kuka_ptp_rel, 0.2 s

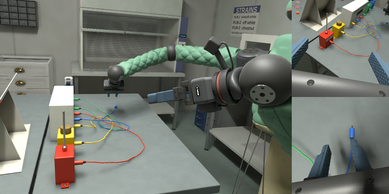R joints 70 88 -81 105 -125 106 129, 558 -803 106, -26 -60 -76, -92 39 0, 36. L joints 53 19 -22 97 -95 79 -32, 861 25 363, 20 -91 -37, -98 -19 -7, 110. Torso joints 665. Camera 1222 411 512, -58 -77 -28, -81 58 7

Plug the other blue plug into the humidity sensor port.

R: PTP_REL {A1 -1.25, A2 0.51, A3 -0.28, A4 -1.92, A5 2.65, A6 1.40, A7 5.54}
